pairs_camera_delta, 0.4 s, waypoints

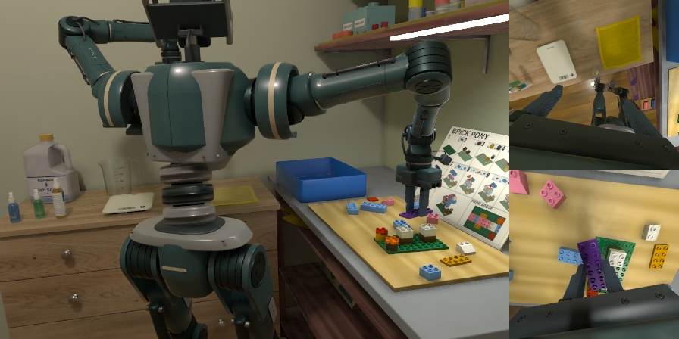R 439 110 1107, 4 98 22, 49 17 -86, 30. L -279 -253 1424, 4 97 23, 95 3 -32, 110. Base. Camera 465, -4 -97 -23

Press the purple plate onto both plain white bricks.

R: position x=-17 y=+15 z=-43 rotation rx=+0.7 ry=+21.3 rz=+4.9 grip=-30 | L: position x=+0 y=+1 z=+0 | base forward=+0 left=+0 turn_left=+0.0
